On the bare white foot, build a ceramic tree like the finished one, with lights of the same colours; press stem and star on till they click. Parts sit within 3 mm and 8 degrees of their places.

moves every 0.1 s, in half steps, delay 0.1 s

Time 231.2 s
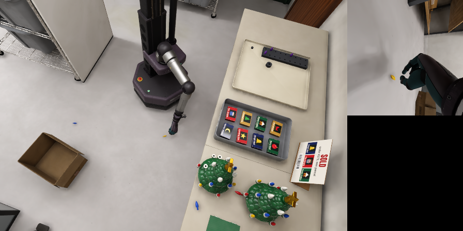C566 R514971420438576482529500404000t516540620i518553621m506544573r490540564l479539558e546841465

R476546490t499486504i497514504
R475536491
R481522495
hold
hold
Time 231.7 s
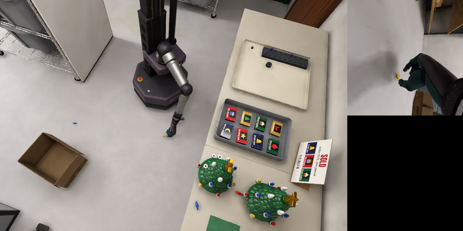C566 R510979418434572480529500404015t515525625i515567625m506544574r490540566l479539559e543853468

hold
R490510496
R482516494500502500500
hold
R492508497
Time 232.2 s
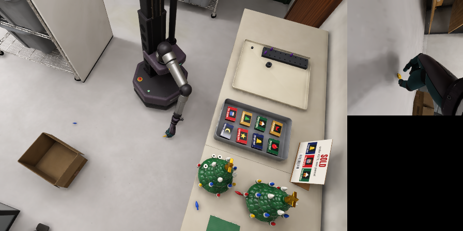C566 R507981418434572480529500404015t515525625i515567625m506544574r490540566l479539559e541856468

hold
hold
R500500500
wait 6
R502498499e500498496
Re505498491
Re511498489
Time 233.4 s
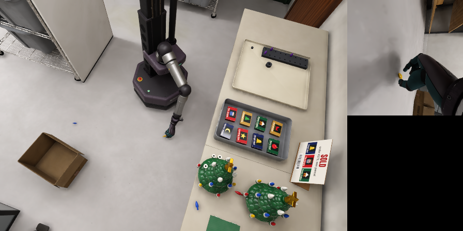C566 R507982417434572480529500404015t515525625i515567625m506544574r490540566l479539559e541856467

Re514500488
Re515500489
Re515500489
Re512502493
R498500501e510502494
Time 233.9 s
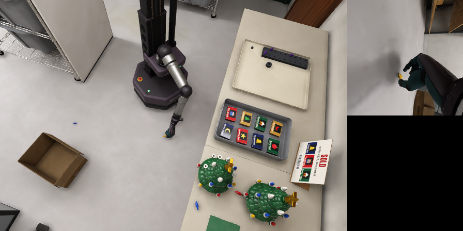C566 R507982417434572480529500404015t515525625i515567625m506544574r490540566l479539559e543856465

hold
hold
hold
hold
R493508499500502500500
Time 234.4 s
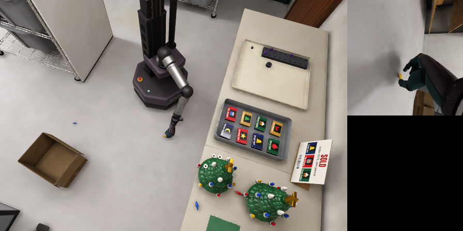C566 R507982417434572480529500404015t515525625i515567625m506544574r490540566l479539559e544856465

R486514497
R481518495
R482516494
R490510496
hold
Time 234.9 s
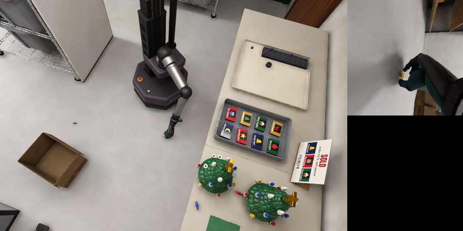C566 R504985417433572481528500404015t515525625i515567625m506544574r490540566l479539559e542859465

hold
hold
Rt500507500i500495500
hold
Rt500506500i500495500
Rt500506500i501495500
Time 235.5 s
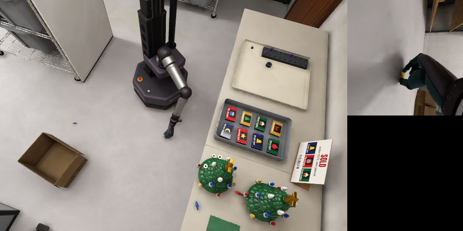C566 R504985417433572481528500404007t515532625i515563626m506544574r490540566l479539559e542859465

R500500500500502500500t500505500i501495500
Rt500506500i501495500
Rt500503499i500497499
R500494500t501508497i501492497m500500499r500500499l500500499
R503472503499500498500t502513495i502487495m500500497r500500497l501500497
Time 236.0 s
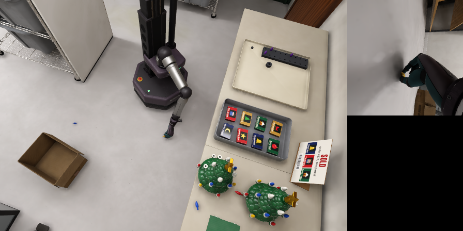C566 R504985417433572481527500404002t515535625i516560626m506544574r490540566l479539559e542859464

R510444504497502497500t502515495i502486495
R520408511492506492500i502486495m500500497r500500497l501501497
R525384518490514487500m500500497r500500497l500500498
R527374523484520478500m500500497l500500498
R525376524480526474500m500500497r500500497l500500498
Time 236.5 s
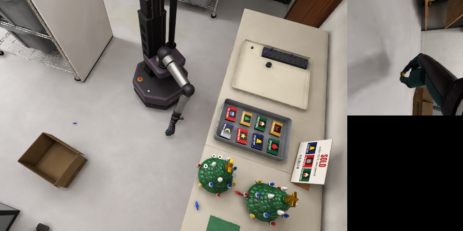C566 R508968419437576481521493402001t515536624i516559625m506544569r490540561l479540555e547842463

R523382525479530470500
R523388525478532468500m500500497r500501497l500501498
R523390525476534469500
R524392527476532469500m500500497l500501498
R524392527476532469500m500500497r500501499
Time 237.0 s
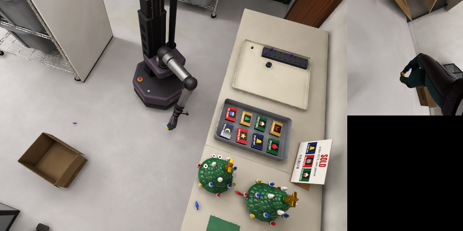C566 R514945424451585480496475403001t515536624i516559625m506544565r490541557l478541552e547819463

R522392528477532466500
R522392528477532466500e478396520
R522392528475532467500m500501499r499501499l500501499e475398523
R523392529476532469500
R523392529476532469500
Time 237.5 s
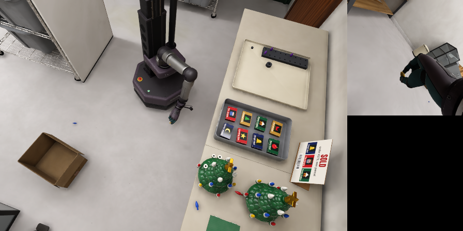C566 R519925429465591475471465411001t515536624i516559625m506545563r490542556l478542551e544802466

R524394531478532468500
R525396533478532468500
R526396537478532468500
R527398539475532467500
R529400542475532467500
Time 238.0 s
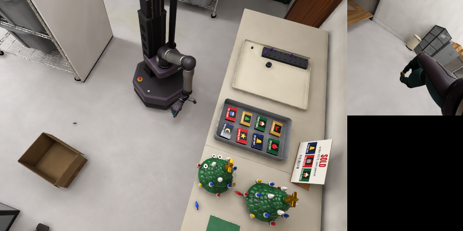C566 R525901436481592465441461429001t515536624i516559625m506545562r490542556l478542551e538778478

R529402542475532467500
R527402545476532469500
R528402547478532468500
R531404548478532468500
R532404550478532468500
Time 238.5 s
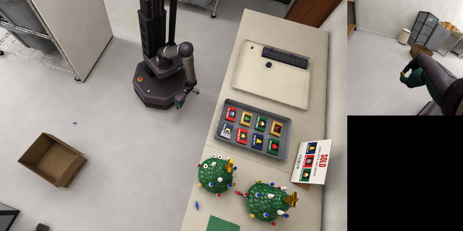C566 R532881445493588453419468452001t515536624i516559625m506545562r490542556l478542551e532762492

R532406552476532469500
R531406552475532467500
R533408553475532467500
R533408553477532466500
R536406554478532468500
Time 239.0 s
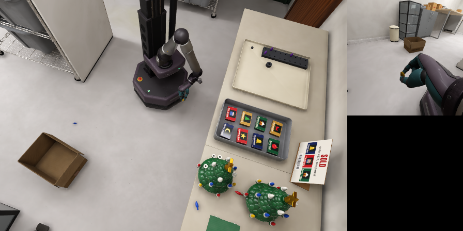C566 R539862455500579439405482476001t515536624i516559625m506545562r490542556l478542551e523752508

R535404557478530468500
R538400560480526472500
R538400560484522476500
R532418550489516485500
R521442535
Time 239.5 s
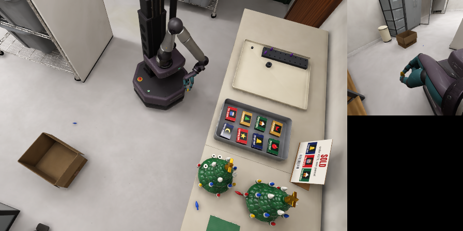C566 R547842466503570429400499495001t515536624i516559625m506545562r490542556l478542551e514746522

R510468520
hold
hold
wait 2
R499498498
R499494498e500494496
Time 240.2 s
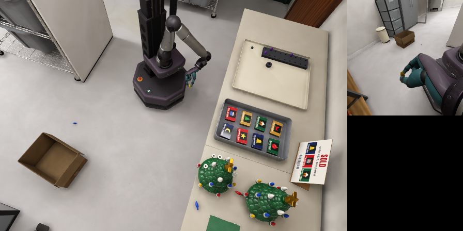C566 R548838469502569428400500497001t515536624i516559625m506545562r490542556l478542551e512745524

R499486498e500486496
R498478501e501478497
R498470501e500468500
R498462501e500460500
R498454501e500452500
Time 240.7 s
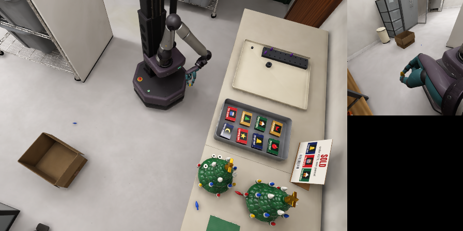C566 R548833468502569428400500497001t515536624i516559625m506545562r490542556l478542551e512741523

R498446501e498448501
R498438501e495444504
R497432499e492442506
R497434499e493442505
R497440499e498444501
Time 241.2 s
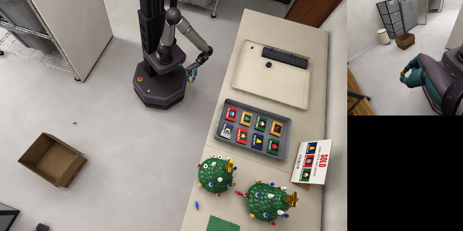C566 R548821468502569428400500497001t515536624i516559625m506545562r490542556l478542551e511730524

R500442500e498444501
R500446500e502446499
R500446500e500446500
R498446501e500446500
R498446501e500446500
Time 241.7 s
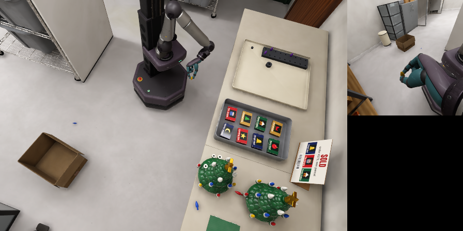C566 R548809468502569428400500497001t515536624i516559625m506545562r490542556l478542551e511718524

R497444499e498446501
R497446499e500446500
R497446499e500446500
R498448501e502446499
R498448501e502446499
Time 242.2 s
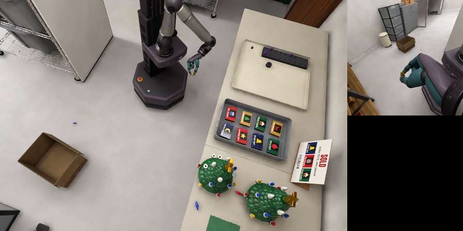C566 R548798468502569428400500497001t515536624i516559625m506545562r490542556l478542551e511707524

R498444501e500446500
R498444501e498446501
R498444501e498446501
R498446501e500446500
R497446499e500446500
